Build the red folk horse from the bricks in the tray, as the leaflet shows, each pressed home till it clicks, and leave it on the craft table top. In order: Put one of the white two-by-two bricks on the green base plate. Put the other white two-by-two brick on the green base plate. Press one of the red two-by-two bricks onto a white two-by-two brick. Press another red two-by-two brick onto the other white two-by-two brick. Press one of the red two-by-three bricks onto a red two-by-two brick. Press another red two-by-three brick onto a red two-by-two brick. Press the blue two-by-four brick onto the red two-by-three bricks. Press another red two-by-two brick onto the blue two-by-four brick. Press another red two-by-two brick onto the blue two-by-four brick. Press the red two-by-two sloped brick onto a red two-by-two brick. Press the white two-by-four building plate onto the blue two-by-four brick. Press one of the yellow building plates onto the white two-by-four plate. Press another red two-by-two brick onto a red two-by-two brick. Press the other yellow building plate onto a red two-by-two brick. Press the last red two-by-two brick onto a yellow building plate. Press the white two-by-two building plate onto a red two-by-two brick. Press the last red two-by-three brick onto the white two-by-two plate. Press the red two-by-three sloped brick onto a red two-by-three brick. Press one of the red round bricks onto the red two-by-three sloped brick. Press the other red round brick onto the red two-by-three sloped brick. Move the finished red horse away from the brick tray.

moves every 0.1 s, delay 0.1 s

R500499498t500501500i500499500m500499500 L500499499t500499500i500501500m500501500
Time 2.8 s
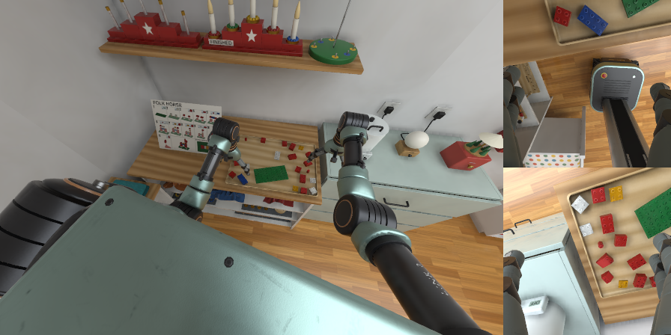C557 R584655356500600500408500539126t500425646i512574647m488574647e565598278 L479660354500600500592500461126t500575645i512426647m488426647e449626285

R500502493500504500500t500509500i500491500m500491500 L500500497500500499500t500491500i500509500m500509500
R502508486500510500500t500512500i500488500m500488500 L501502493t500488500i500512500m500512500
R503512481500513500500t500511499i500489499m500489499 L501504488499501497500t500489500i500511500m500511500
R503512480500514500500t500508499i500490499m500490499 L502505484499502496500t500492500i500511500m500511500
R502512480500515500500t500506500i500489500m500489500 L502506480499502495500t500494500i500511500m500511500
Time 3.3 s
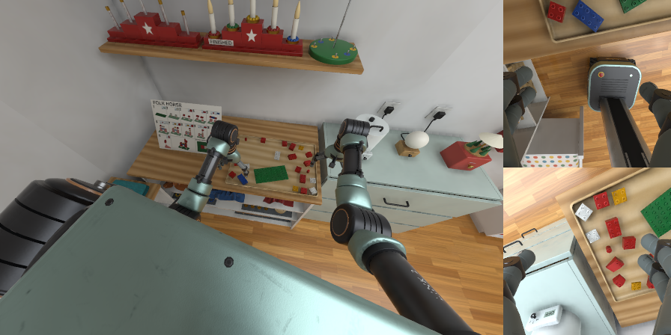C557 R585660350500600500416500555103t500439645i512559647m488559647e563605273 L480662350504600499591496460104t500561646i512440647m488440647e446627281

R502513480500515500500t500506500i500488500m500488500 L504508476498502493500t500494500i500511500m500511500
R503512480500514500500t500506500i500488500m500488500 L504508474497501492500t500494500i500511500m500511500
R503512481500514500500t500507500i500488500m500488500 L504507472497501492500t500493500i500511500m500511500
R502513481500515500500t500508500i500488500m500488500 L504505471497502492500t500492500i500511500m500511500
R502512481500515500500t500509500i500488500m500488500 L504503471497502493500t500492500i500511500m500511500
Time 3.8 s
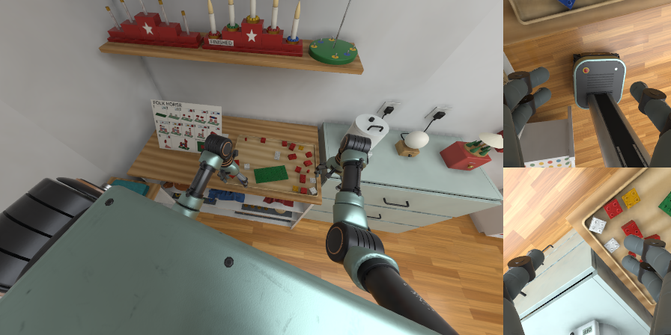C557 R586667340500600500435500576075t500449646i512541647m488541647e562613264 L483667336518598494588481457076t500551646i512458647m488458647e439629270

R503512481500514500500t500509500i500488500m500488500 L504502471497502493500t500491500i500512500m500512500
R503513480500514500500t500509500i500495500m500495500 L505501470496502492500t500491500i500511500m500511500
R502513480500514500500t500509500i500495500m500495500 L505500469496501492500t500491500i500505500m500505500
R502512481500514500500t500511500 L505498469496501492500t500489500i500504500m500504500
R503512481500515500500t500501500i500498500m500498500 L505496469496501492500t500489500
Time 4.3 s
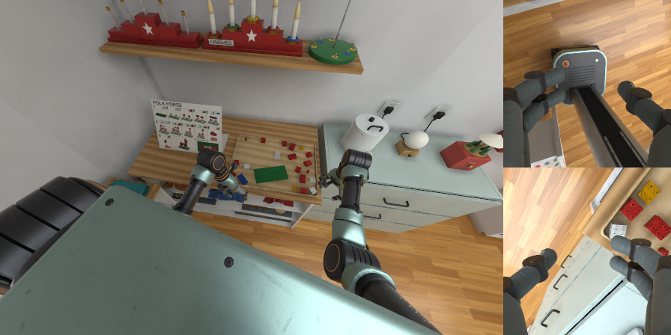C557 R587675330500600500458500591050t500463646i512530647m488530647e561620255 L485667320531594486583466457050t500537646i512470647m488470647e432628259

R503512481500515500500t500507499i500492499m500492499 L505495469496501492500t500496499i500506499m500506499
R502513481500514500500t500505500i500499500m500499500 L505494468495501492500t500489497i500511498m500511498
R502513481500514500500 L505492468495501492500t500497500i500500499m500500499
R503512481500514500500t500505499i500498499m500498499 L504491468495501492500i500497500m500497500
R503512481500514500500t500501500i500501500m500501500 L504489468494501492500t500502501i500495501m500495501
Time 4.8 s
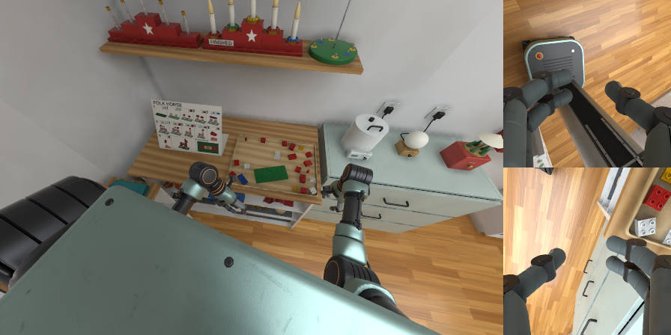C557 R589682320500600500485500599040t500470645i512527646m488527646e560624246 L488663303545587478576450459036t500528645i512475646m488475646e424625247

R502512481500514499500 L505487469494501492500
R502513481500514500500 L505486468494501492500
R502512482500514500500 L505485468494500492500
R503512481500514500500 L505484469493500492500
R503513480500515500500 L504483471493500492500
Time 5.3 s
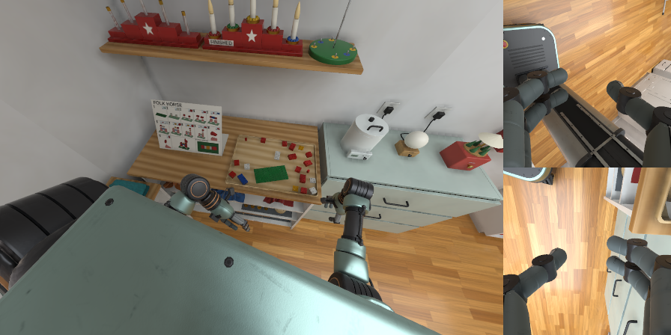C557 R590690310500600500512500599041t500470645i512528646m488528646e560627236 L492655286557576468567435465039t500529646i512472647m488472647e417620237

R502513481500515500500 L503485475495500493500
R502513481500515500500 L502487480496500495500
R503513481500514500500 L502490486496500496500
R502511483500513500500 L501494492
R502510485500511500500
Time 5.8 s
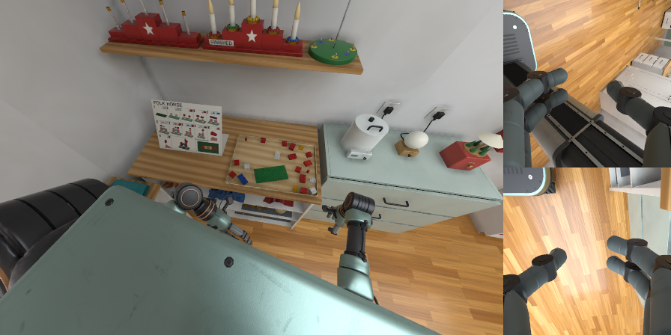C557 R592697300500600500539500592041t500470645i512528646m488528646e561629228 L493649277563568463562427470039t500529646i512472647m488472647e413616232

R502507488500509500500 L500499498
R501505492500506500500
R500503495500504500500
hold
hold
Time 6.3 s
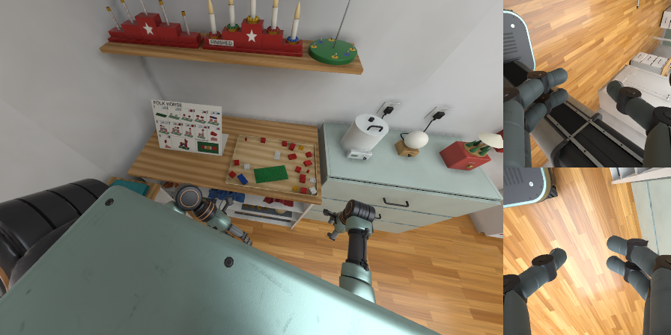C557 R592700297500600499548501588041t500470645i512528646m488528646e562629225 L493649276563568463562427470039t500529646i512472647m488472647e413615232

hold
hold
hold
R499498498
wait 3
B500499501
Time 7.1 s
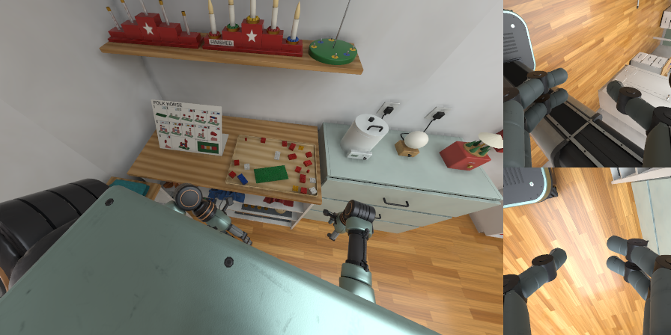C557 R592699296500600499548501588041t500470645i512528646m488528646e561630224 L493649276563568463562427470039t500529646i512472647m488472647e413616232

B503495509
L500499498 B509488522
B516481537
R504501501 B521474549
R504502501500500500500 B526469560
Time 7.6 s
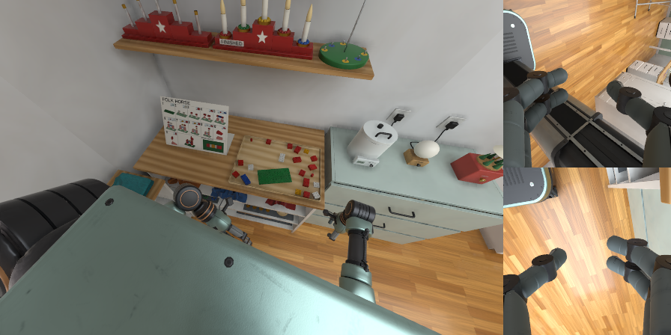C557 R593699297500600500548500588041t500470645i512528646m488528646e563630225 L494649276563568463561427470039t500529646i512472647m488472647e415615232

R503501501 B528465566
B531463571
B531463571
B530465570
B527468564
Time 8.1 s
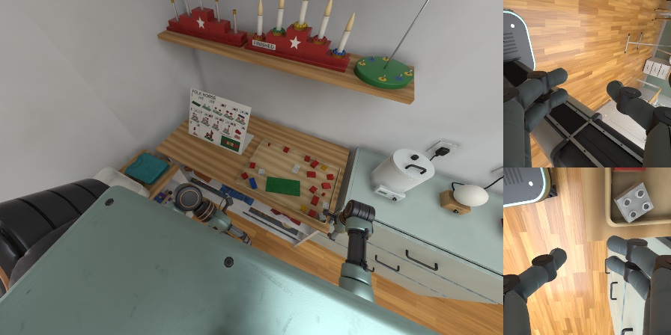C557 R592699297500600500548500588041t500470645i512528646m488528646e561630225 L493649276563568463562427470039t500529646i512472647m488472647e412615232

B523472555
B518477544
B512485530
B506493515
hold
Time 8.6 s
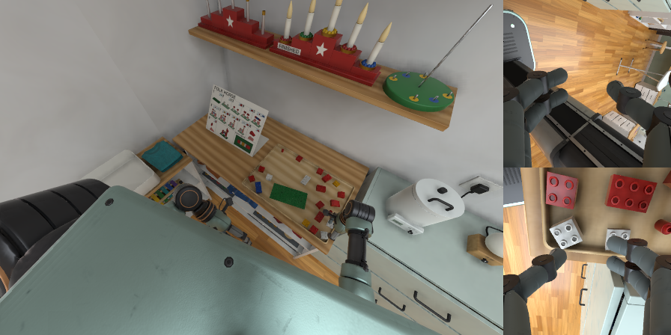C557 R591700296500600499548501588041t500470645i512528646m488528646e559630224 L492649276563568463562427470039t500529646i512472647m488472647e411615231

R497498499
hold
hold
hold
hold
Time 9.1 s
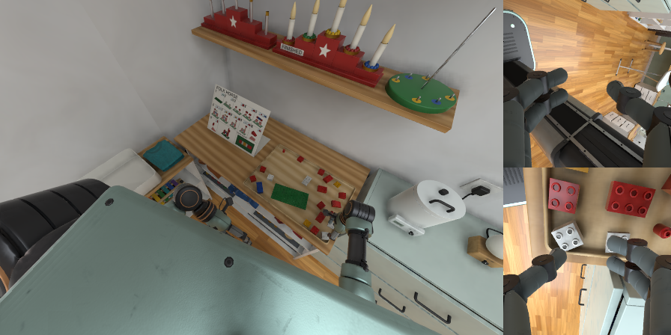C557 R592699297500600500548500588041t500470645i512528646m488528646e561630224 L493649276563568463562427470039t500529646i512472647m488472647e413615232

hold
hold
R499501499
R498510501500499500500
R497519503501498500500
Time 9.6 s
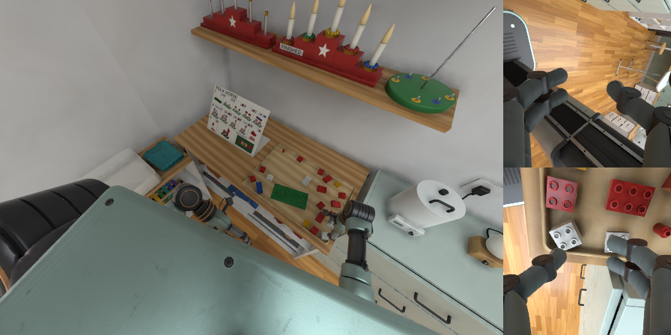C557 R592701297500600499548500588041t500470645i512528646m488528646e562629225 L493649276563568463562427470039t500529646i512472647m488472647e413615232

R497517502
R499511500
hold
R500500500
R501499504
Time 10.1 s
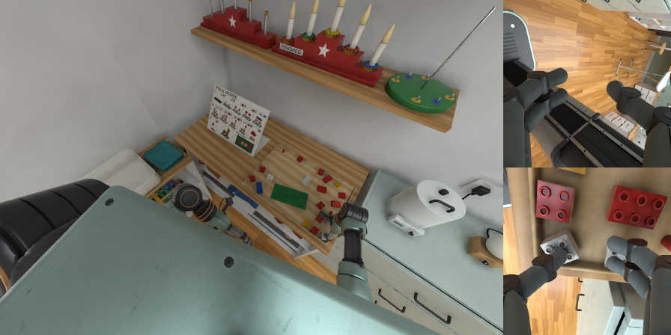C557 R591707298500600500547500589040t500470645i512528646m488528646e561629226 L493649276563568463562427470039t500529646i512472647m488472647e413615232

R502499509
R502499507
R501499502
R500496499
R500492498
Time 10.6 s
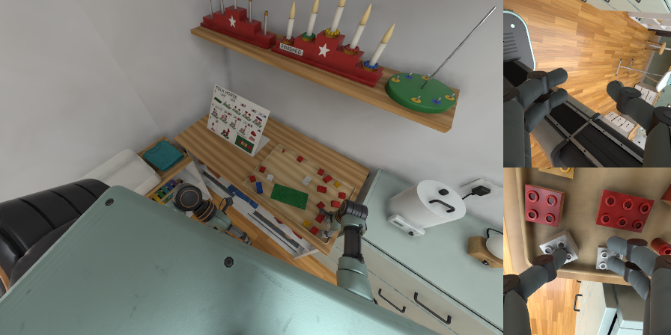C557 R592706300500600500547500589040t500470645i512528646m488528646e562629229 L493649276563568463562427470039t500529646i512472647m488472647e413615231

R499491497500497500500
R498492495500493500500
R496494492500489500500
R495496490500486500500
R494497489500485500500
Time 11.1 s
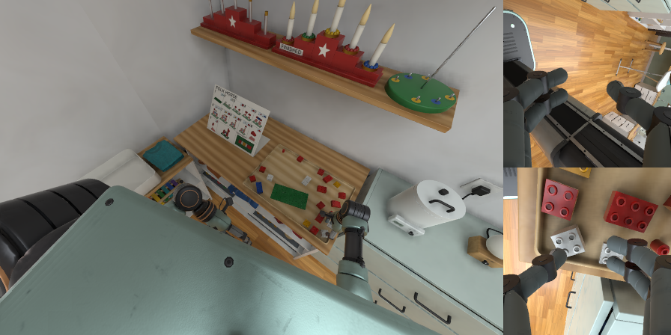C557 R591703297500600500532500595040t500470645i512528646m488528646e560629225 L493649276563568463562427470039t500529646i512472647m488472647e413615232

R494498488500485500500
R496499491500488500500
R497499494500492500500
R498499497500495500500
hold
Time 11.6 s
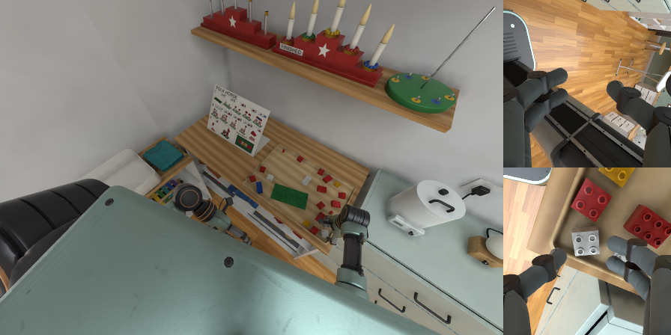C557 R588702294500600500513500599040t500470645i512528646m488528646e558630221 L493649276563568463562427470039t500529646i512472647m488472647e413615232

hold
R501504498500499500500
R501508498500497500500
R501511498
R500512499500499500500
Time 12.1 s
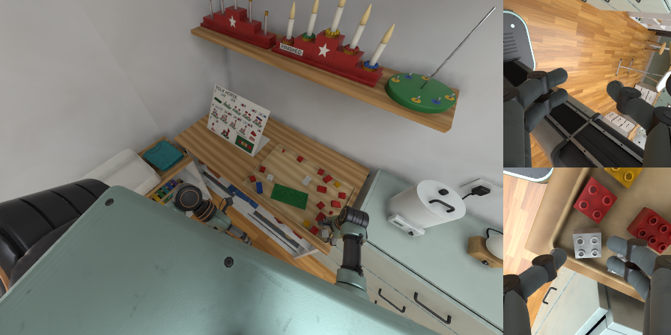C557 R589706293500600500510500599040t500470645i512528646m488528646e559630222 L493649276563568463562427470039t500529646i512472647m488472647e413615232

R500511500
R500508500
R500504499
hold
hold
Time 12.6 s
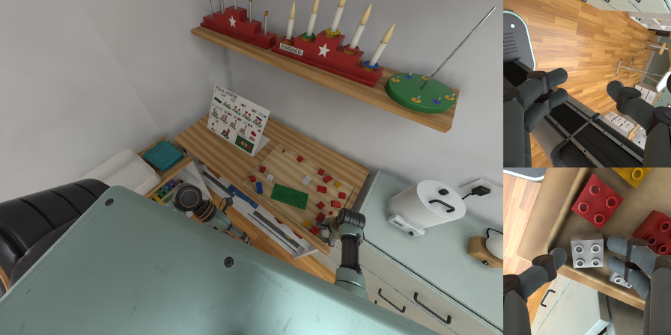C557 R589709293500600500510500599040t500470645i512528646m488528646e559630223 L493649276563568463562427470039t500529646i512472647m488472647e413615232

hold
Rt500504500i500496500m500496500
Rt500505500i500495500m500495500
Rt500505500
Rt500505500i500495500m500495500
Rt500505500i500496500m500496500
Rt500509497i500494498m500494498
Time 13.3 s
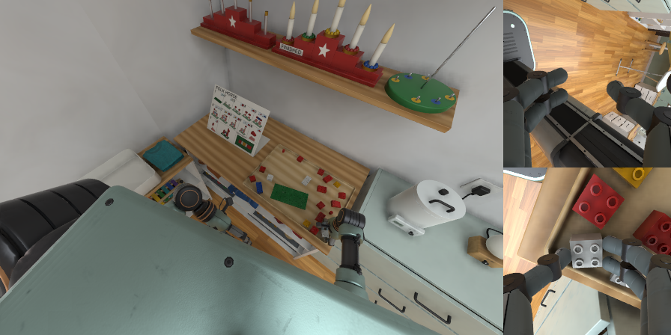C557 R589709293500600500510500599029t500476646i512522647m488522647e559630222 L493649276563568463562427470039t500529646i512472647m488472647e413615232

Rt500518493i500487496m500487496
Rt500522491i500483494m500483494
Rt500519492i500485495m500485495
Ri500484495m500484495
Rt500518493
Ri500485495m500485495
hold
R500498499t500520492i500483494m500483494
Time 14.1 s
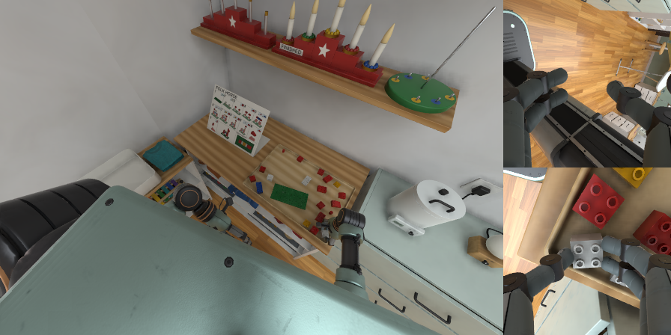C557 R589709293500600500510500599026t500479645i512522646m488522646e559630222 L493649276563568463562427470039t500529646i512472647m488472647e413615232

R499488499t500524490i500480493m500480493
R499479499t500524489
R500479500i500479492m500479492
R500485499
R500491499
